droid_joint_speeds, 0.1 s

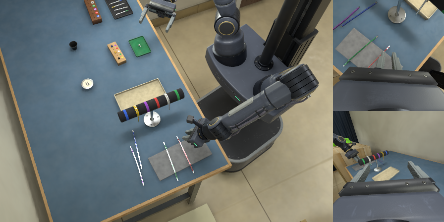R joints 45 4 -22 127 76 87 29, 352 -351 233, 84 54 -7, 54 -84 4, 110. L joints -8 33 -6 105 23 30 98, 504 88 71, 23 -48 -85, -90 -43 0, 18. Torso joints 413. Camera 943 488 1402, -29 -36 -89, -80 60 2

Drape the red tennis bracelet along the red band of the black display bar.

[0.00, 0.00, 0.00, 0.00, 0.00, -0.01, 0.00, 0.00, -0.01, 0.22, 0.05, -0.08, 0.05, -0.14, -0.02, 0.83, -0.001]
